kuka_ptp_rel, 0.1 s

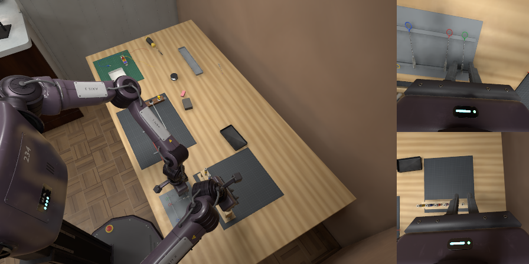R joints 38 10 -44 75 -41 -58 65, 623 13 1009, 49 19 -85, 36 -93 0, 20. L joints 57 28 -103 75 -54 -21 -24, 423 140 819, 0 0 -100, -38 92 0, 26. Torso joints 915. Base. Camera 488 -292 1905, 5 55 -83, 99 -16 -5

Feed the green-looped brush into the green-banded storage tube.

L: PTP_REL {A1 -0.05, A2 -0.05, A3 -0.03, A4 -0.15, A5 0.10, A6 0.04, A7 -0.09}
L: GRIP(6.0)
